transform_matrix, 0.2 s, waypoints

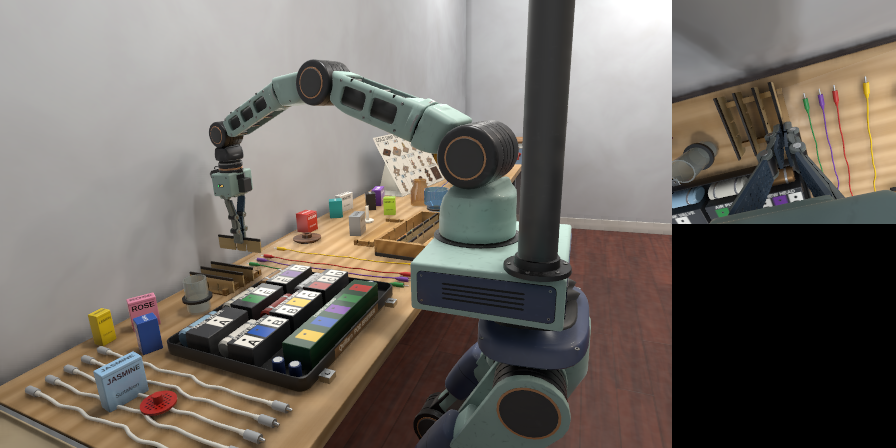R 692 -127 874, 1 -1 -100, 0 -100 1, 3. Base. Camera -122 798 1235, 46 -84 -28, -88 -46 -7
matrix: 1.000 -0.003 0.010 0.692 -0.003 -1.000 -0.006 -0.127 0.010 0.006 -1.000 0.874; gripper: 0.003
base: 0.000 0.000 0.000

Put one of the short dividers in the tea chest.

matrix: 1.000 -0.003 0.005 0.672 -0.003 -1.000 -0.004 -0.152 0.005 0.004 -1.000 0.898; gripper: 0.000
base: 0.000 0.000 -0.001
